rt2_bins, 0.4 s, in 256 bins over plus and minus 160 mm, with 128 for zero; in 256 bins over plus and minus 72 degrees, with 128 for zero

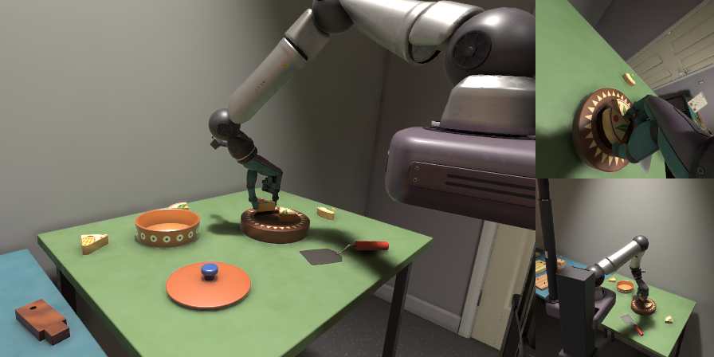R 505 -167 79, -20 7 -98, -37 -93 1, 30, tips 15 16 124, 15 76 125, 6 45 63, -10 43 56, -22 42 51. Base. Camera 64 567 354, 50 -83 -24, -85 -53 7

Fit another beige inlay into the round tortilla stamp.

0 127 129 123 127 125 126 217 128 128 128 128 128 128 128 128 128 128 128 128 128 128 128 128 128 128
